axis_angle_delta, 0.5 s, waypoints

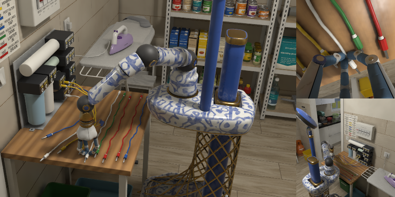R 435 399 13, 0 0 -100, -51 86 0, 4, tips 0 -9 144, 10 7 145, -8 1 143. Base. Camera -39 1747 1075, 14 -87 -48, -98 -18 4

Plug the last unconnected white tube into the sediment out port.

position: 0.0 0.0 2.6; gripper: 0.0; thumb: 0.0 0.5 -0.2; index: -1.0 -0.6 -0.4; middle: 0.7 -0.1 -0.3
base: 0.0 0.0 0.0
